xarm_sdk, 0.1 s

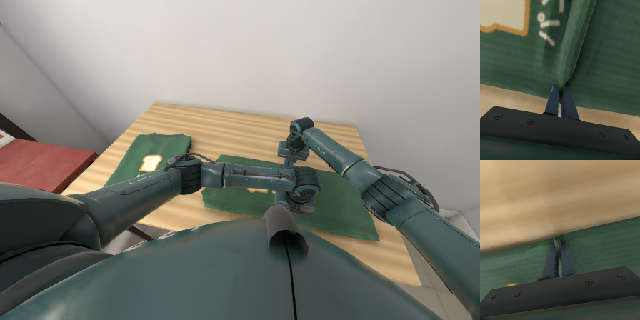R 566 -95 27, 0 1 -100, 1 -100 -1, 8. L 349 -96 28, 0 1 -100, 1 -100 -1, 7. Base. Head 12 50. Camera 105 16 577, 63 13 -77, 21 -98 0
right.set_servo_cartesian([566.4, -95.4, 27.2, -179.6, 0.0, 0.5])
right.set_gripper_position(61)
left.set_servo_cartesian([348.8, -96.3, 27.7, -179.4, 0.2, 0.5])
left.set_gripper_position(56)
base.move(0.0, 0.0, 0.0)
head.move(12.0, 50.0)

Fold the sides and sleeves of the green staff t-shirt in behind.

right.set_servo_cartesian([566.4, -95.4, 41.2, -179.6, 0.0, 0.4])
right.set_gripper_position(50)
left.set_servo_cartesian([348.8, -96.3, 41.7, -179.3, 0.3, 0.5])
left.set_gripper_position(47)
head.move(11.9, 49.8)
